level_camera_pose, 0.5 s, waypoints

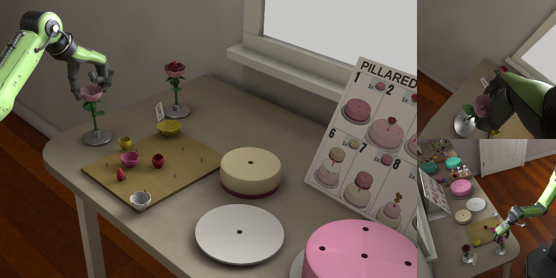R -288 595 1196, 1 100 2, 71 -2 70, 50, tips 15 13 125, 24 78 126, 6 78 125, -10 41 65. Base. Camera 734, 0 52 85, 100 0 0
R428649549501600502571498570050t500500500i500500500m500500500r500500500 B500500500

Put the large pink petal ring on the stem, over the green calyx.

R428647549501600502572498570056t500496500i500504500m500504500
